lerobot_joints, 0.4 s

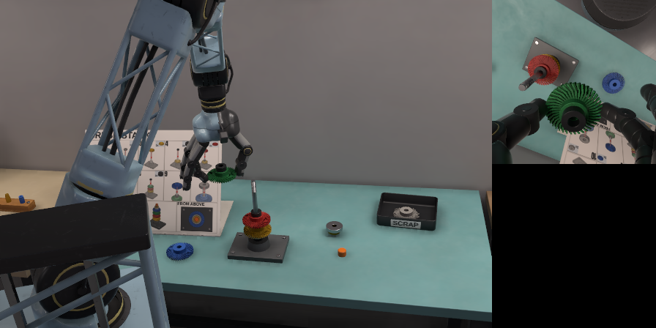R joints 74 30 52 115 -31 50 -97, 539 -311 247, 1 0 -100, -2 100 0, 66, tips 0 -46 175, 30 94 176, 0 44 178, -30 94 176. Torso joints 553. Camera -808 -191 975, 88 -12 -47, -18 -98 -8
{"j1.pos": 74.3, "j2.pos": 29.7, "j3.pos": 51.7, "j4.pos": 114.9, "j5.pos": -30.7, "j6.pos": 49.5, "j7.pos": -97.1, "grip.pos": 44, "thumb_x.pos": 0.0, "thumb_y.pos": -46.1, "thumb_z.pos": 175.5, "index_x.pos": 30.3, "index_y.pos": 94.1, "index_z.pos": 176.0, "middle_x.pos": 0.0, "middle_y.pos": 43.6, "middle_z.pos": 177.8, "ring_x.pos": -30.3, "ring_y.pos": 94.4, "ring_z.pos": 176.1, "t1.pos": 552.7}

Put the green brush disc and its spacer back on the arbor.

{"j1.pos": 78.8, "j2.pos": 31.6, "j3.pos": 50.9, "j4.pos": 110.1, "j5.pos": -30.8, "j6.pos": 52.8, "j7.pos": -104.0, "grip.pos": 34, "thumb_x.pos": 0.0, "thumb_y.pos": -30.1, "thumb_z.pos": 172.7, "index_x.pos": 30.3, "index_y.pos": 94.3, "index_z.pos": 175.9, "middle_x.pos": 0.0, "middle_y.pos": 19.6, "middle_z.pos": 172.8, "ring_x.pos": -30.3, "ring_y.pos": 94.8, "ring_z.pos": 176.0, "t1.pos": 553.2}
